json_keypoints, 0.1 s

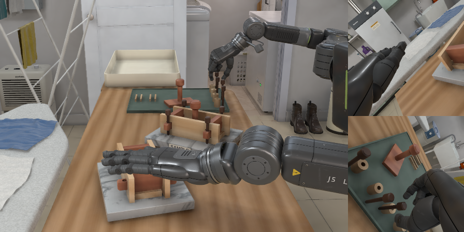R 262 -604 89, 6 -31 -95, 100 5 5, 18, tips 15 23 124, 15 70 126, 7 43 74, -10 40 66, -21 39 60. L 679 196 110, 39 -29 -88, -70 52 -48, 29, tips 55 -104 74, 26 -141 101, 4 -155 100, -17 -145 97, -40 -123 85. Base. Camera 806 837 506, -23 -91 -35, -97 25 0
{"right": {"points": [254.7, -567.7, 202.6, 243.1, -605.4, 87.6, 281.5, -603.5, 89.6], "thumb": [14.7, 23.3, 124.5], "index": [14.8, 70.0, 125.6], "middle": [6.5, 43.5, 74.3], "ring": [-9.7, 40.2, 66.2], "little": [-21.1, 39.0, 59.7]}, "left": {"points": [632.8, 230.0, 215.4, 662.2, 208.5, 98.4, 696.8, 182.8, 122.1], "thumb": [55.3, -103.9, 74.4], "index": [26.1, -140.7, 100.5], "middle": [4.1, -155.5, 99.9], "ring": [-17.4, -145.1, 97.0], "little": [-40.2, -122.7, 85.2]}, "base": [0.0, 0.0, 0.000]}

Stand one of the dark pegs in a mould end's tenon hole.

{"right": {"points": [254.9, -567.9, 202.6, 246.0, -605.5, 87.8, 279.0, -603.8, 89.4], "thumb": [14.7, 29.3, 124.5], "index": [14.8, 64.0, 125.6], "middle": [6.3, 43.5, 74.7], "ring": [-9.8, 40.1, 66.5], "little": [-20.7, 38.9, 59.1]}, "left": {"points": [633.0, 229.9, 215.4, 662.1, 208.5, 98.3, 696.9, 182.6, 122.2], "index": [26.4, -143.5, 96.9], "middle": [4.0, -155.5, 99.8], "little": [-39.9, -122.3, 85.8]}}
